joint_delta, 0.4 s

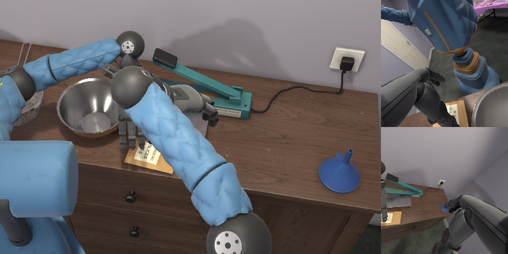R joints 136 6 -84 94 -87 96 -91, 428 60 429, 0 0 -100, 100 0 0, 96, tips 17 -13 122, 29 106 124, 6 107 125, -18 107 121. L joints 57 53 -40 93 107 -106 -81, 440 307 136, -3 0 -100, 50 87 -1, 96, tips 17 13 122, 29 -106 123, 6 -107 125, -18 -107 121. Torso joints 326. Camera 45 -472 1303, 37 47 -80, 81 -58 3

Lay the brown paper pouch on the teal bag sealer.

L572451343420490498328500
